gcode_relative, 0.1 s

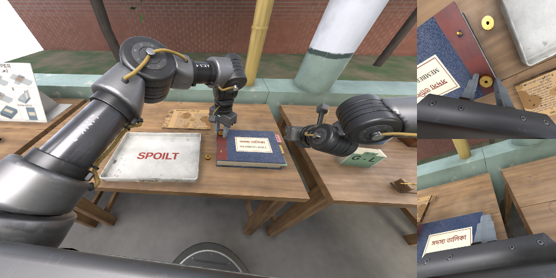R 578 -275 123, 82 4 -58, 5 -100 0, 0. L 601 -3 64, 0 0 -100, 61 79 0, 34. Base. Head 6 46. Camera 131 8 501, 69 7 -72, 10 -99 0

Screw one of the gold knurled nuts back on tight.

T2 G91 G1 X0.0 Y0.0 Z0.0 A0.0 B0.0 C11.6 S34.3
